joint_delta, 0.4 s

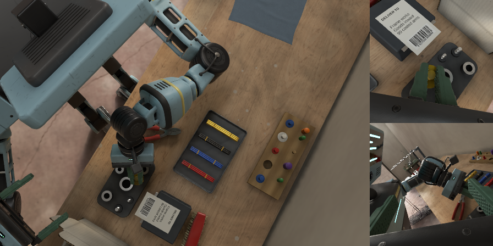R joints 68 40 20 117 -54 88 5, 391 -270 317, 12 99 -7, 91 -14 -39, 110. L joints 108 8 -69 109 -127 85 50, 485 -116 121, 46 -47 -75, -69 -72 2, 12. Torso joints 373. Camera 579 -19 1055, -12 13 -99, 71 70 1

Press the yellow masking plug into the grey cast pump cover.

R500500501500500500500500 L483454468497467492521488
